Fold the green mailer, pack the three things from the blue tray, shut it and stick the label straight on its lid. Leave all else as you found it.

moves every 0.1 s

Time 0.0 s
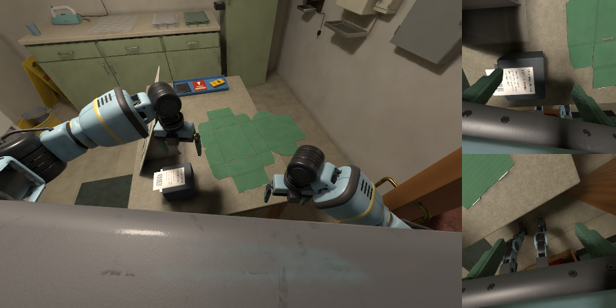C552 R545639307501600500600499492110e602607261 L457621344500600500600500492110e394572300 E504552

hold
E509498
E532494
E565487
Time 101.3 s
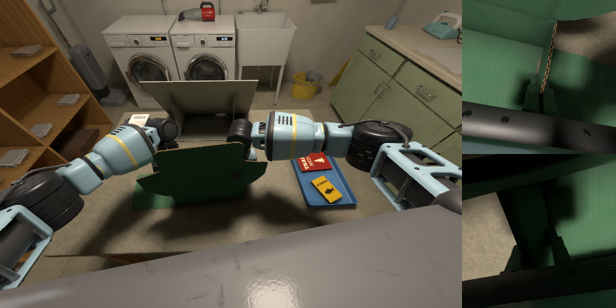C552 R507641333499600500401499486028e578571309 L451642320507587452401500485003e410578281 E490552

R508498502 L498504499500499500500
R507498502500500499490
R505499502500500499490
hold
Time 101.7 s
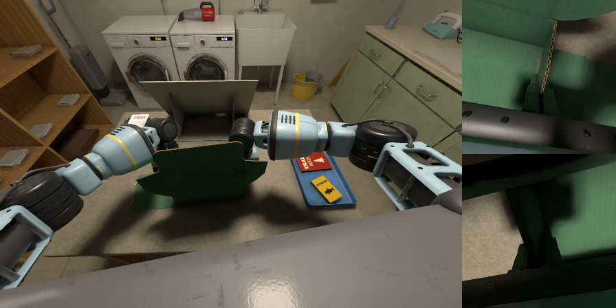C552 R508640333498600500401498485017e580570309 L451642319508587452401501485003e410578280 E490552

hold
R502500502500500499492
R502500501500500499492
R500499501500500499495
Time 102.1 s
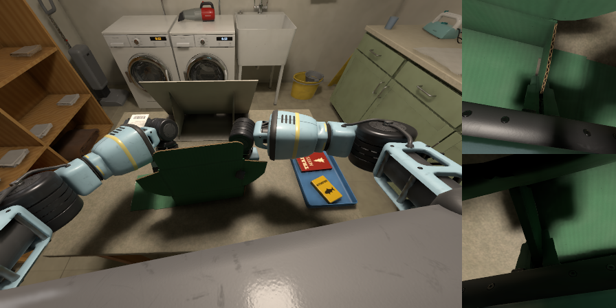C552 R508640333499600500401499485010e580570309 L451642319508587452401500485003e409578280 E490552

R500499500500500499495
R500499500500501500495
hold
R500500501
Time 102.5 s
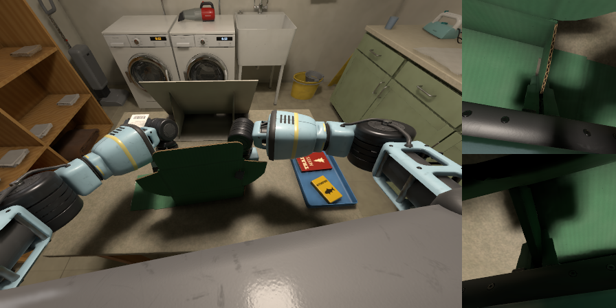C552 R508640333501600500401501486009e579570309 L451642319508587452401500485003e409578280 E490552

hold
hold
R499501501500500501507
R499502501
R500503500
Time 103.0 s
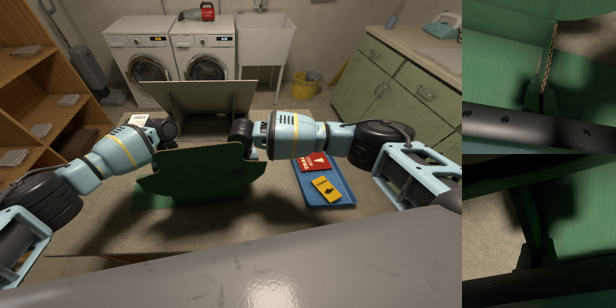C552 R508640334500600500401500485009e579570309 L450642319507587452401500485003e409578280 E490552

R500504500
R500505500
R500506500
R500507500
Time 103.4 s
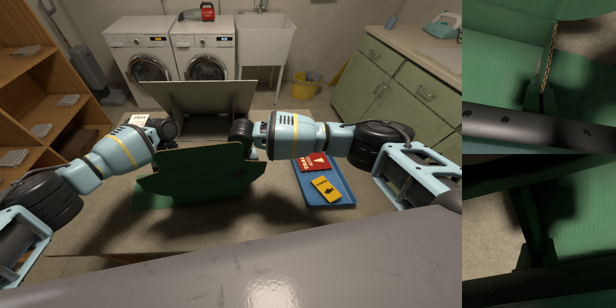C552 R508641334500600500401500485010e579571310 L450642320507587452401500485003e409578281 E490552

R500508500
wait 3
L500501501
hold
hold
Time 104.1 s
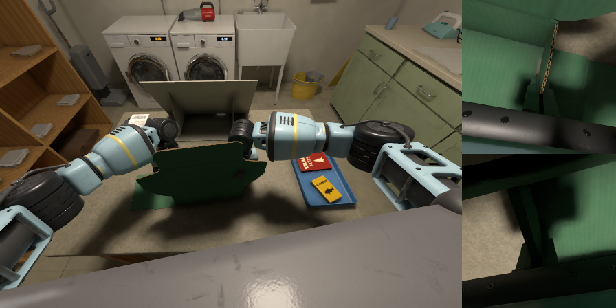C552 R508641334500600500401500485009e579571309 L451642320508587452401500485003e410578281 E490552

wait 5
L500500501500500500527
hold
hold
hold
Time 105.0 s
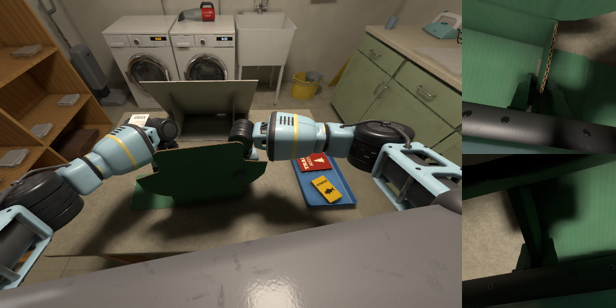C552 R508641334500600500401500485009e579571309 L451642320507587452401500485030e410578281 E490552

hold
L498489507
L496470516
L495455520e502471513
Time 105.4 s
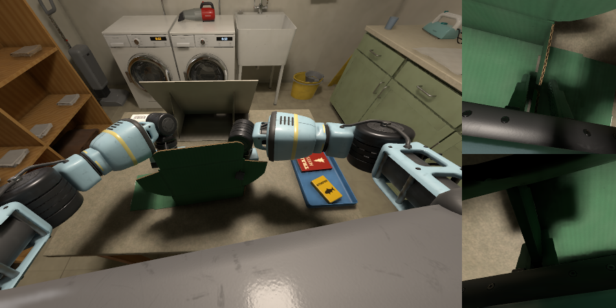C552 R508641334500600500401500485009e579571309 L450636323508588452401500484030e410575282 E490552

L496449518500500500470e499460514
L484460509e487467506
L466481499501500500500e472483493
L452500491506500501500
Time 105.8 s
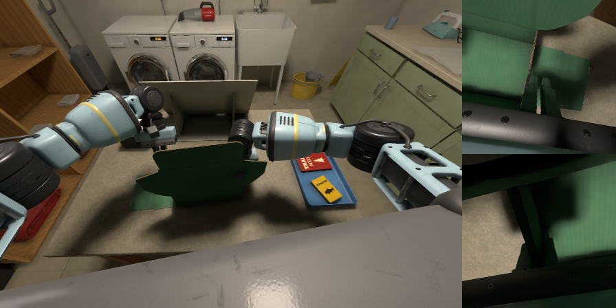C552 R508641334500600500401500485010e579571309 L442620327507588453401500485000e404562284 E490552

L449507488512500502500
L449513485517500503500
L451516484521500503500
L451517484523500503500
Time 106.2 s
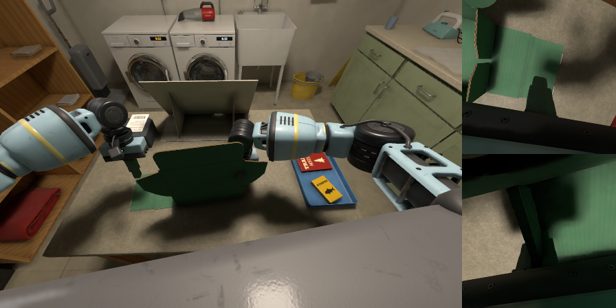C552 R508641334500600500401500485009e579571309 L423623321504596472401500485000e381563267 E490552

L450516484523500504500e455496444
L463512488517501503500e470494457
L485505494
L498501500501500500500
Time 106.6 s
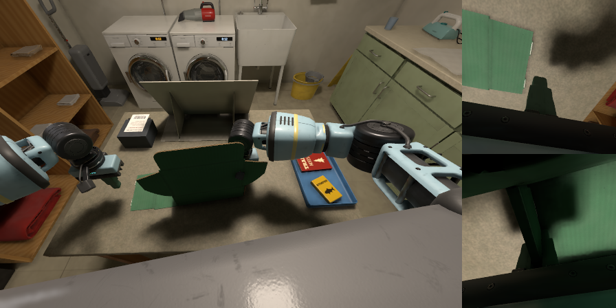C552 R508642334500600500401500485009e579571310 L405629316500600500401500486000e367561250 E490552

L501501501
hold
L501510501
L503525503500499500500
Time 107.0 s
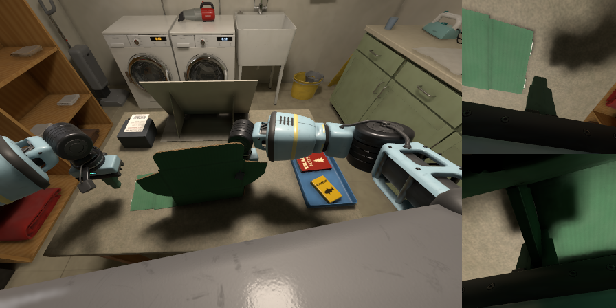C552 R508641334500600500401500485009e579571309 L405629316500600500401500485000e368562250 E490552

L504533504
L503530504
L502524503
L501519501
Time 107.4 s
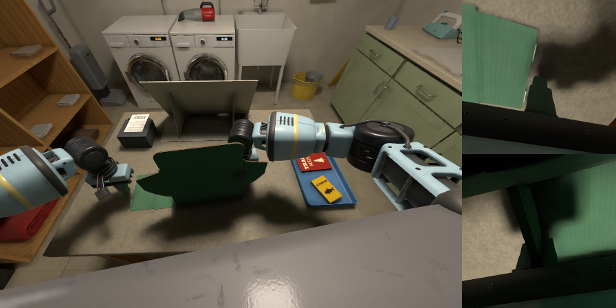C552 R508641334500600500401500485009e579571309 L407643317500600500401500484000e371568252 E490552

L503512501
L506505501
L510503502
L513503502
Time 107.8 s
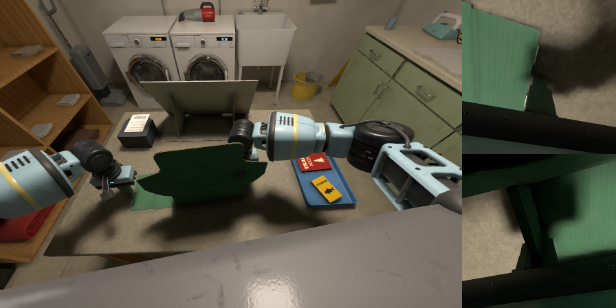C552 R508642334500600500401500485009e579571310 L408645318499600500401499484000e372569254 E490552

L512501502500500498500
L507496501500500496500
L507489501501500493500
L508482501502500490500
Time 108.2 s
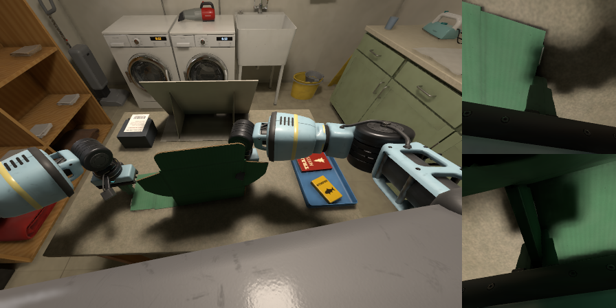C552 R509642334501600500401501485010e579571309 L410644317502600500401502484000e371569253 E490552

L510477502502500486500
L511474502503500483500
L514475502504500477500
L517477502505500469500
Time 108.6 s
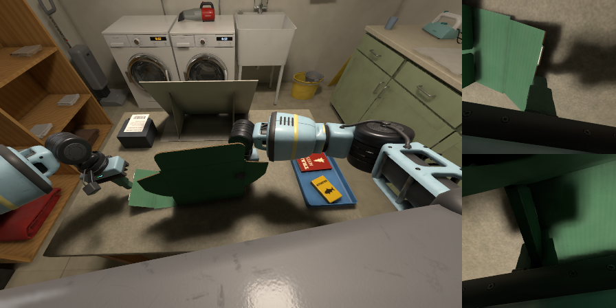C552 R509642334500600500401500485009e579571309 L413633318527596504405528484000e367567247 E490552

L521485504505500467500e494506484
L525497505505500471522
L524502505
L517500503500500502540
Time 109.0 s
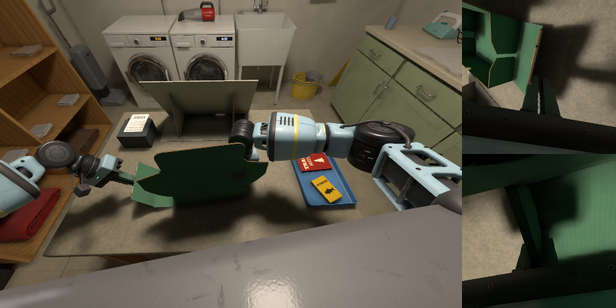C552 R509642334500600500401501485009e579571309 L422630319560579509422561487013e367570243 E490552

L500490501498500514532
L478479497497500519535
L471474496497500519500
L479478496497500517522
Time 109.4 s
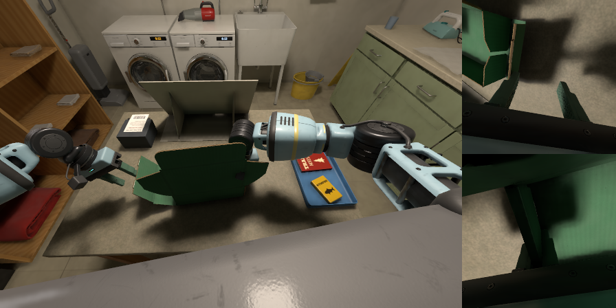C552 R508642334500600500401500485009e579571309 L417623319540591507410541486062e365564245 E490552

L496490499497500514500
L512503503498500511505
L516519503499500507500e510504516
L512533502499500503500e508510510
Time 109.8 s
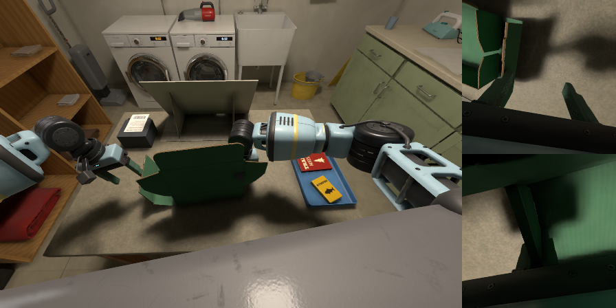C552 R508642334500600500401500486009e579571309 L419623319524597504404525485080e368563250 E490552

L505540501500500500500e506515504
L501542500500500497478e505517499
L503527501
L506507501500500501460
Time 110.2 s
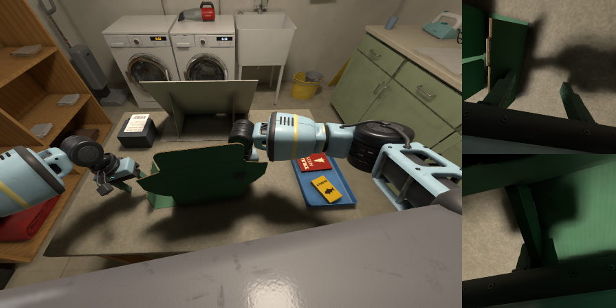C552 R508642334500600500401500486009e579571309 L420638319527596504405527485065e370568251 E490552

L510493502499500506471
L512489502498500510464
L513489502498500512500
L514492502498500513478
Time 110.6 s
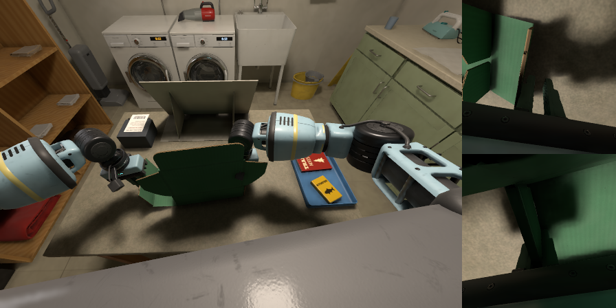C552 R508642334500600500401500485009e579571309 L425635320514599502402514484014e373567257 E490552

L513496503498500513500
L511498503498500513500
L507500502499500509500
hold
